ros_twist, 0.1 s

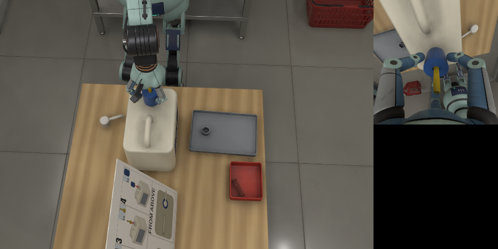R 553 122 217, -1 -1 -100, -66 -75 1, 51, tips 0 -34 146, 29 17 146, -30 16 146. Camera 1185 313 1310, -44 -6 -89, -12 99 -1

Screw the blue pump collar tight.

twist: {linear: {x: 0.000, y: 0.000, z: 0.000}, angular: {x: 0.00, y: 0.00, z: 2.05}}
gripper: {position: 0.054}
thumb: {thumb_x: 0.000, thumb_y: -0.014, thumb_z: 0.000}
index: {index_x: 0.000, index_y: 0.000, index_z: 0.000}
middle: {middle_x: 0.000, middle_y: 0.000, middle_z: 0.000}
